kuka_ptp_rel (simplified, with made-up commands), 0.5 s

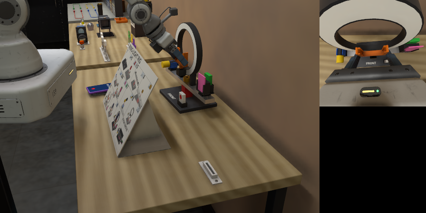R joints -39 38 128 -154 26 -10, 502 308 883, 58 23 -78, 37 -93 0, 77. Torso joints 543. Base. Camera 461 -763 1220, -3 90 -44, 100 2 -2

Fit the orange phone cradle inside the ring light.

PTP_REL {A1 0.00, A2 2.78, A3 -0.56, A4 -1.85, A5 2.00, A6 2.07}
GRIP(70.0)
